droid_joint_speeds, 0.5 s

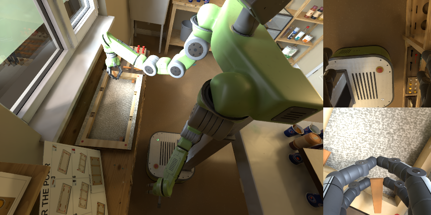R joints 21 21 33 53 116 163 60, 534 -328 855, -13 22 -97, 87 48 -1, 0, tips 18 -7 146, 18 6 146, -18 16 146, -18 -18 147. L joints 66 -39 28 79 157 80 -95, 148 348 572, 0 0 -100, 99 -11 0, 126, tips 18 74 147, 18 -74 147, -18 -74 147, -18 74 147. Torso joints 688. Base. Camera 276 436 1636, -9 -57 -82, -99 -5 14

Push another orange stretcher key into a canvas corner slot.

[-0.09, 0.26, -0.69, 0.27, 0.53, -0.57, 0.75, 1.00, 0.000, -0.002, -0.001, 0.000, 0.000, 0.000, 0.000, 0.000, 0.000, 0.000, 0.000, 0.000, 0.00, 0.00, 0.00, 0.00, 0.00, 0.00, 0.00, 0.00, 0.000, 0.000, 0.000, 0.000, 0.000, 0.000, 0.000, 0.000, 0.000, 0.000, 0.000, 0.000, 0.000, 0.000, 0.000, 0.000]
